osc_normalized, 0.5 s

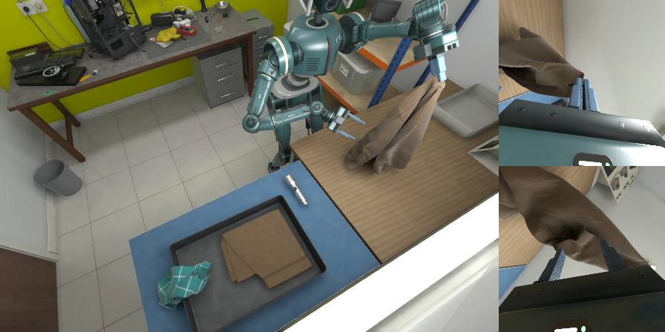R 476 -33 211, 79 57 -23, -30 68 66, 66. L 593 64 524, 74 -1 -67, 66 -17 73, 2. Base. Camera 910 -745 1021, -50 21 -84, 44 90 -4

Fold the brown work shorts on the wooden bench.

[0.019, 0.015, -0.022, 0.467, 0.222, 0.019, -0.20, 0.000, 0.000, 0.000, 0.000, 0.000, 0.000, 1.00, 0.000, 0.000, 0.000]
